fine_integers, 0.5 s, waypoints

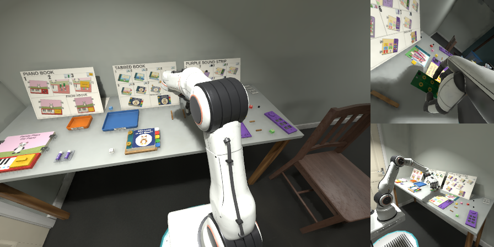R 651 -63 79, 1 -9 -100, 0 -100 9, 30, tips 23 31 157, 24 102 157, 9 64 89, -15 61 79, -31 59 72. Base. Camera 22 141 639, 70 -13 -70, -19 -98 0
65115,-6309,7917,30467,64,189,3020,2257,3114,15727,2384,10163,15742,903,6366,8939,-1472,6105,7937,-3112,5921,7242,0,0,0

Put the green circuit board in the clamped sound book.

57336,-24585,7780,31414,-318,375,1424,2303,4066,15458,2509,9195,15450,901,6369,8931,-1507,6154,7864,-3022,5866,7306,-3,-9,-2
